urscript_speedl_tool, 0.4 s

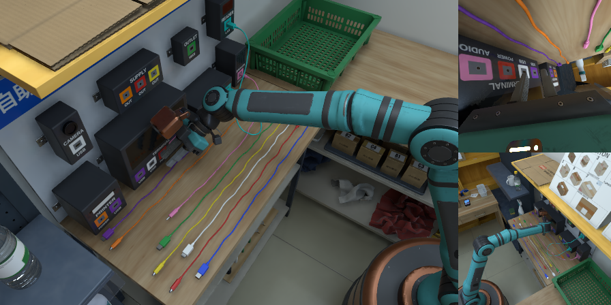R -175 836 653, -69 59 -42, 52 0 -85, 26. Camera 906, 0 78 63, 100 0 0

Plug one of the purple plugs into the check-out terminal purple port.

speedl(in_tool([0.003, -0.004, -0.003, 0.00, 0.00, 0.00]), a=5)
rq_move(195)
